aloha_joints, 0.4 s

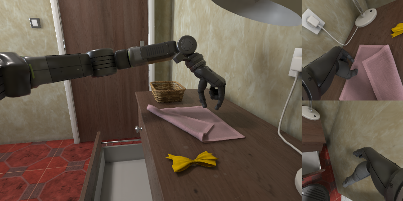R joints 155 9 -83 98 -74 97 -89, 364 65 1114, 0 0 -100, 100 0 0, 96, tips 15 -12 123, 21 106 124, 4 106 125, -13 107 122, -28 104 102. L joints 82 89 -57 54 104 -67 -36, 440 736 868, 4 0 -100, -100 -5 -4, 14, tips 15 -27 124, 15 -67 125, 6 -43 74, -10 -40 66, -22 -39 59. Torso joints 144. Camera 619 141 1088, -56 76 -32, 81 59 -1
[1.432, 1.559, -0.987, 0.940, 1.823, -1.175, -0.632, 0.14, 0.015, -0.027, 0.124, 0.015, -0.067, 0.125, 0.006, -0.043, 0.074, -0.010, -0.040, 0.066, -0.022, -0.039, 0.059, 2.701, 0.154, -1.446, 1.712, -1.292, 1.691, -1.549, 1.00, 0.015, -0.012, 0.123, 0.021, 0.106, 0.124, 0.004, 0.106, 0.125, -0.013, 0.107, 0.122, -0.028, 0.104, 0.102, 0.144]

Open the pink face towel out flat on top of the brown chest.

[1.346, 1.615, -1.063, 1.066, 1.942, -1.063, -0.642, 0.15, 0.015, -0.026, 0.124, 0.014, -0.068, 0.126, 0.006, -0.043, 0.074, -0.010, -0.040, 0.066, -0.021, -0.039, 0.059, 2.701, 0.154, -1.446, 1.712, -1.292, 1.691, -1.549, 1.00, 0.015, -0.012, 0.123, 0.021, 0.106, 0.124, 0.004, 0.106, 0.125, -0.013, 0.107, 0.122, -0.028, 0.104, 0.102, 0.144]
